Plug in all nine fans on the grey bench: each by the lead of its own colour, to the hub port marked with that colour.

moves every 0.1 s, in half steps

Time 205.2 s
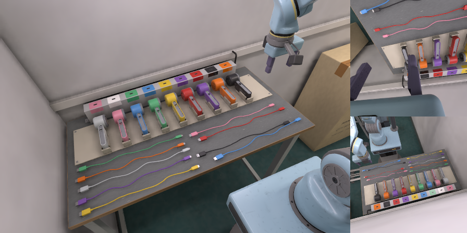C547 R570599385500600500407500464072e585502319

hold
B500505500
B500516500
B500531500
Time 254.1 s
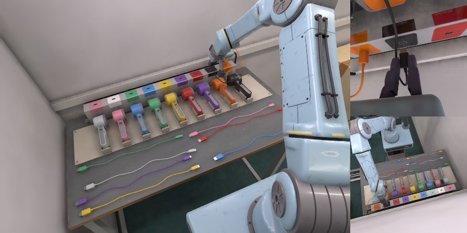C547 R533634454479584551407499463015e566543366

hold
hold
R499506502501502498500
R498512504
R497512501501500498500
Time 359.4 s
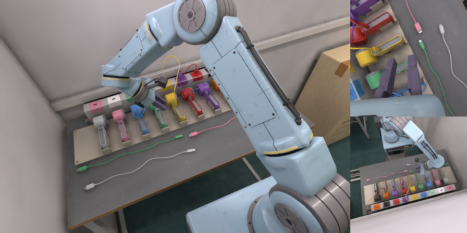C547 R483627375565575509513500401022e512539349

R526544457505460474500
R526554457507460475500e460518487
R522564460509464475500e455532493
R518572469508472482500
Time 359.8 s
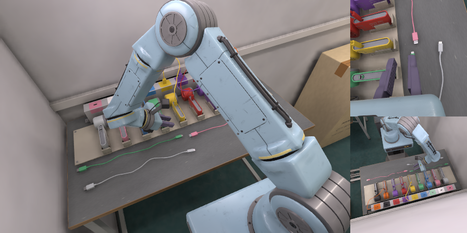C547 R489640366572561533541500409022e503543346

R512572477506480487500
R508558488502488495500
R502538496501496498500
R500518500
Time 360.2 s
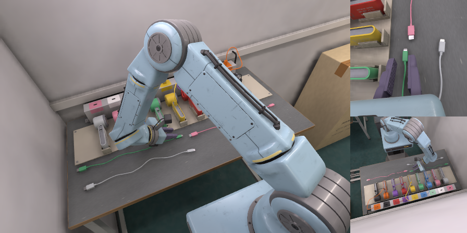C547 R490650364572557539548500412022e496552347

hold
hold
hold
R505500502500490500500
R510500507500478500500
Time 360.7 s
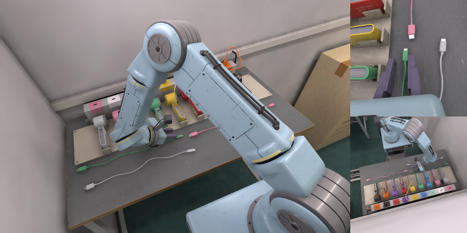C547 R491651364571557541550500414022e496552347

R516500509499468502500
R517502512499462502500e513482499
R517514512500464500500
R511530509500472500500
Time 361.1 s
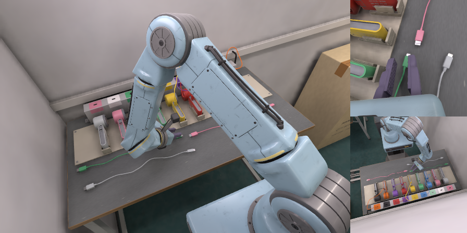C547 R494652367558557558571500429022e497549346

R505534504500486500500
R502530501
R500522500
R500514500500500500478
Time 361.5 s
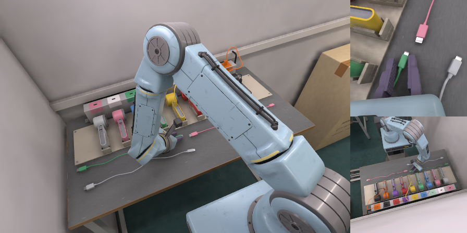C547 R495659367554557562575500434022e495554348

R500506500
hold
hold
hold
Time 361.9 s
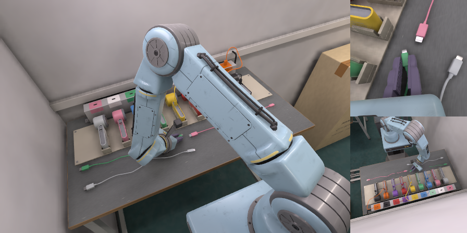C547 R495659367554557562575500434011e494554348

hold
hold
hold
R500494500
R503480499
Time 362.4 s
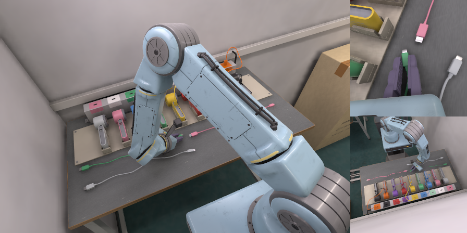C547 R495658367554557562575500434011e495554347

R512456497498506505500
R523442493495512511500e555440500
R539444487494522519500e573438508
R553456480493530525500e585440511
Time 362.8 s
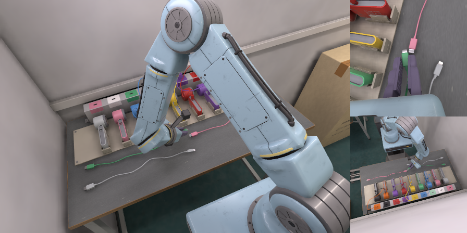C547 R501647365554565553566506425011e506542348

R561466477495534531500e591446512
R563474476497536531500
R565478476497536531500
R563478478499534532500
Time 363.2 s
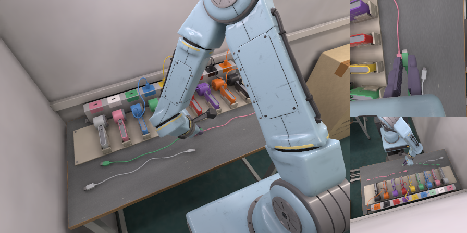C547 R515641359548579538542517411011e526530349

R554478482501532533500
R542478488501532531500
R528480495500534530500
R512484503499534532500
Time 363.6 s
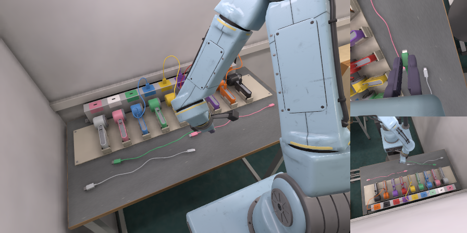C547 R523636357536589527513525404011e544521344

R493486515499534532500
R477488523498534530500
R461492529498532530500e535506509
R447494535500532530500e530514520
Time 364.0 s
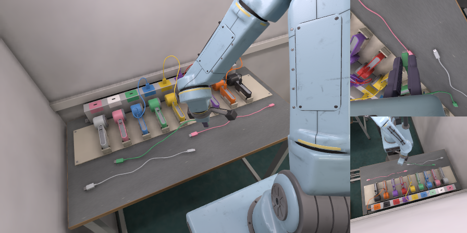C547 R517634363520596519482523404011e554519343

R441494539499532532500e521518522
R438496540500532530500e512518523
R437496542501534531500e505518522
R436496541506534531500e500516520
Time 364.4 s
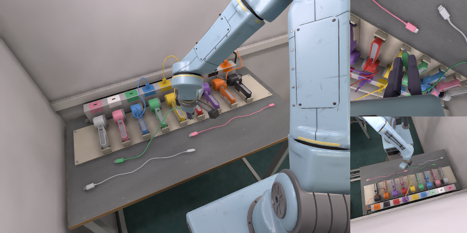C547 R503633372501598517453516413011e557523348

R438494540509534530500
R438496540509534530500
R440496541511534529500
R441496539515534526500
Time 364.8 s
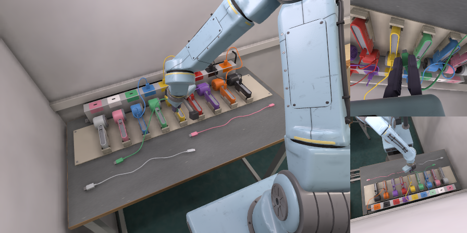C547 R490632381485595527430509429011e553526351

R438494540515534524500
R440496541517536525500e458510505
R443500540520536524500e457518514
R446508537519534522500
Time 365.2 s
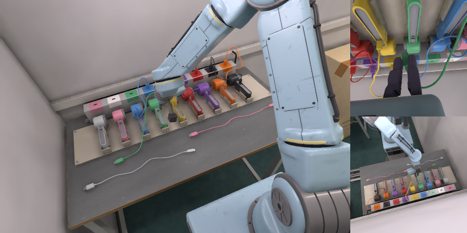C547 R477632390478587545413503451011e544528352

R456524531515528515500
R471540520511520509500
R484536511506512505500
R497524503
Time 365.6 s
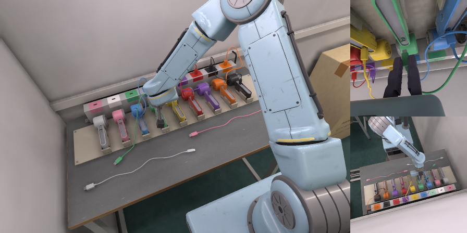C547 R471638394478582553407500462011e536536358

hold
hold
R501500498
hold
R500502500
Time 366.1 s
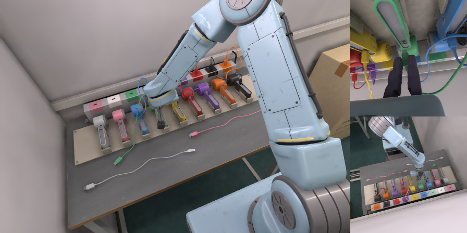C547 R471640394479582553407500463011e536537359

R499508502
R499514502
R499514502
R500510500
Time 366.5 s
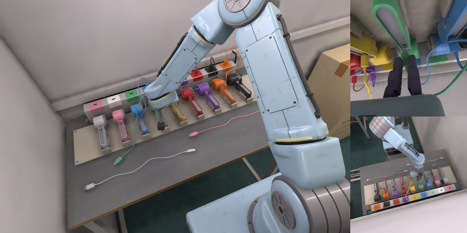C547 R471642394479582553407500463011e535539360

R500508500
R500510500
R500516500
R500520500
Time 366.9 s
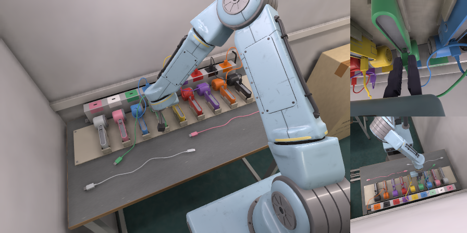C547 R471644394478582553407500463011e534540361

R500526500500500500500
R500526500
R500528500
R500524500
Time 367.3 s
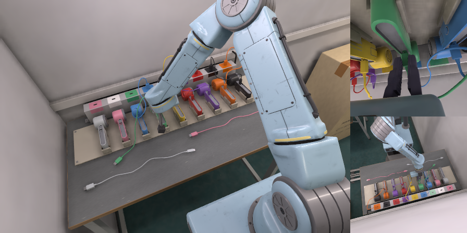C547 R471645394478580555407500463011e534541362

R500512500
R500500500
R500496500
hold
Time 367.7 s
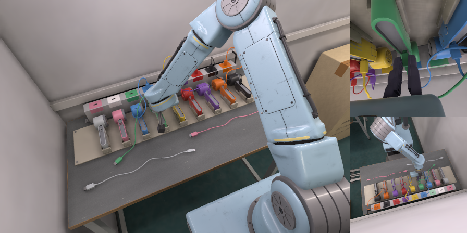C547 R471645394478582554407500463011e534541361

hold
hold
hold
R500502500
R500504500500500500510
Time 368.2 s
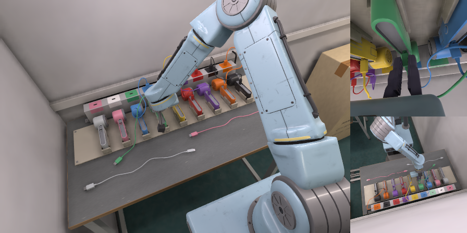C547 R471644394478582553407500463011e534541361

R500504500
hold
hold
R500498500
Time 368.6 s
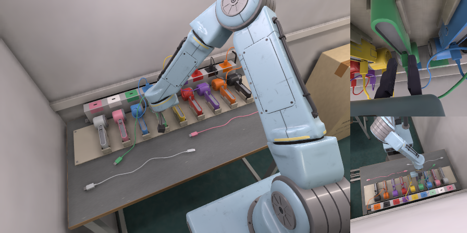C547 R471645394478582553407500463021e534541362

R501488494
R500472485498502499500
R496448470491506496500
R487432459484512493500
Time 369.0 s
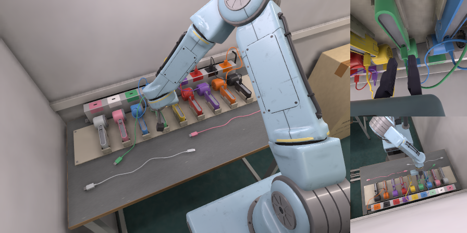C547 R471639391481584551406500465021e535535357

R473438448475524491500e492470468
R456456441470534493500
R448470440468540494500
R445476436465540495503
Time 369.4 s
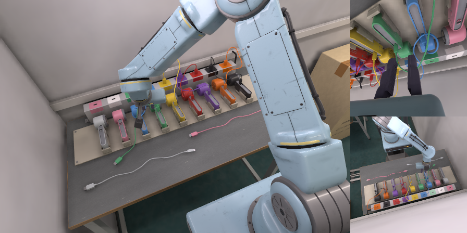C547 R463628378495593536401500488021e530532352

R445488436465540500500
R446498439467540501500
R446506439468540503500e466538518
R447514441469540506500e472542523
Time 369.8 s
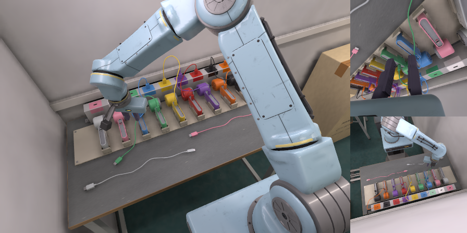C547 R452626366502599514401500515024e521538354

R451526443467540510500
R449536442469538510500
R452550446473536512500
R455562449476534514500
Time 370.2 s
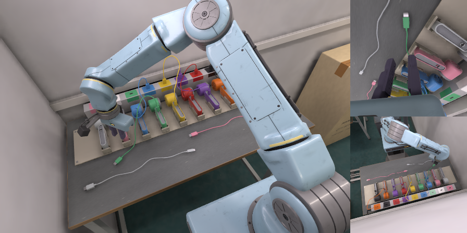C547 R439634352494599489412500547024e515548359

R467574461482528512500e482558527
R478576475489518510500e484558526
R489560486495508506500
R498540495
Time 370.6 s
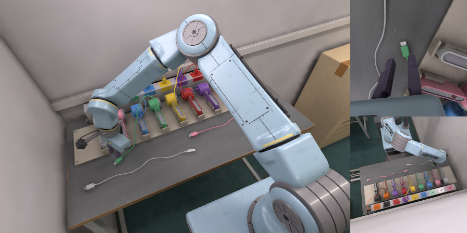C547 R434649346485597481420499560024e511559363

R500520500
R501506503500500500500
hold
hold
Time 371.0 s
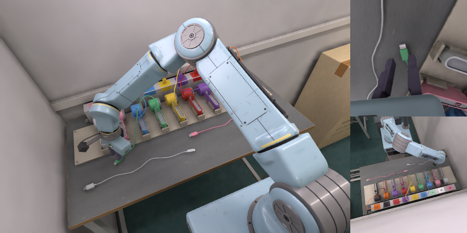C547 R434652346485597481420499560024e510561364

R497512501
R496524500498502499500
R496528500
R499526502
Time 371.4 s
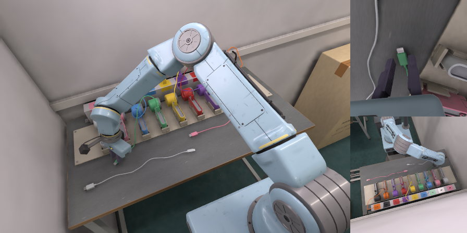C547 R433657346486597480420500560024e509564364

R500522500
R500518500500500500489
hold
hold
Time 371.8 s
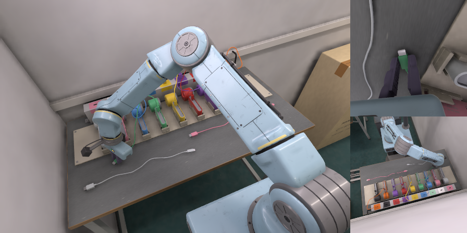C547 R433660346486597480420500560016e508566364

R500500500500500500495
hold
hold
R500498500
R503486493500504500500
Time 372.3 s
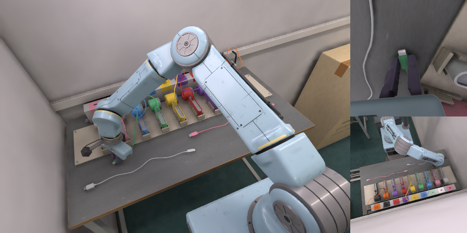C547 R433660346486597480420500561015e508566364

R508478482500510500500
R518484464500516500500e509470491
R523498453500520500500
R519512462500516500500
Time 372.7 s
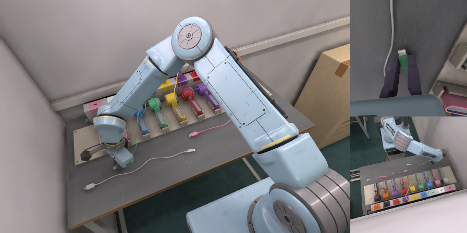C547 R437657338483597483429500570015e509559362

R509520480500508500510
R502516495500504500505
hold
hold
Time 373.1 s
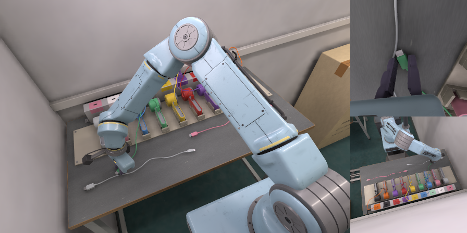C547 R438660336482597483431500572020e507559361

R500500500497500503500
R499500502488500512500
R500498504479500522500
R501498507468500532500
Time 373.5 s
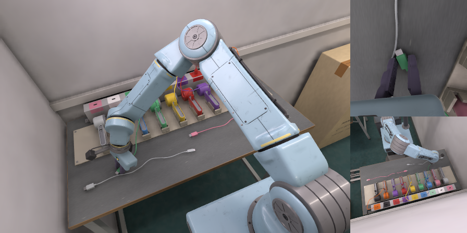C547 R438659337471592472431500572020e513563366

R503498503463498538500
R504498506461500539500e605628575
R503496503461500538500
R504496506467500536500
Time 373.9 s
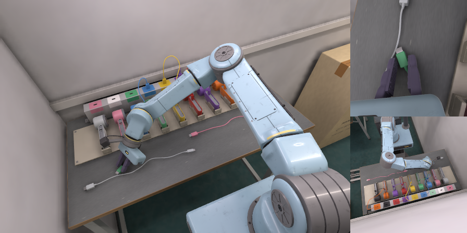C547 R438659337448569449430501572020e534588381

R502496505474500530500
R501498503484500517500
R500502500493500506500
hold
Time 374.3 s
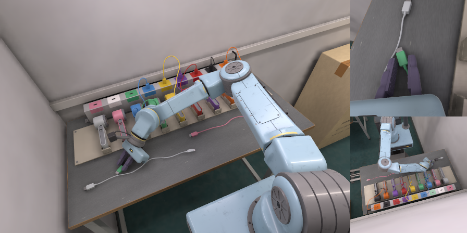C547 R438659338441557443430500572020e544604384

R500500500
hold
R497504497
R496508494500500500480
R496508494
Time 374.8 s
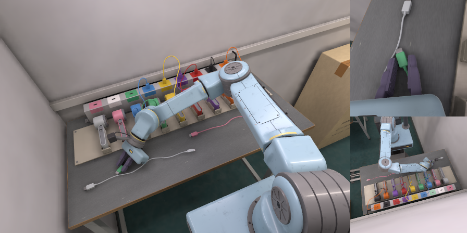C547 R438659337441557443430500572019e543605384

hold
hold
hold
hold
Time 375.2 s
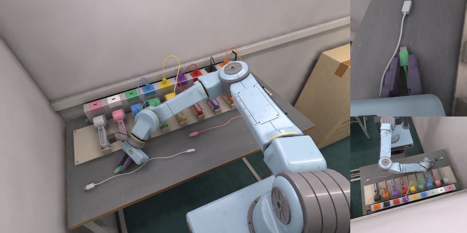C547 R438660337441557443430500572015e543605384

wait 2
R498492499
R499478502
R500456509503496497500e502470501
R501438518508492492500e498452499
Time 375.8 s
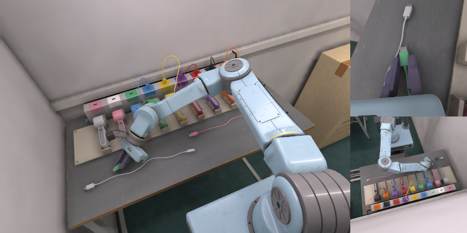C547 R438655338442558443429500571015e543601384

R500434535515486487500e481428494
R500440550522478481500e468420488
R500446559527474479500
R500450564529472480500
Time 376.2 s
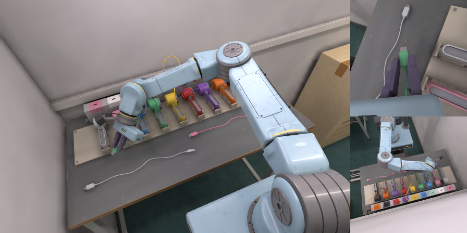C547 R438641348459573445420500560015e538585381

R500452568533472480500
R500456568535472481500
R500458568537470481500
R500462570538470484500e451446463
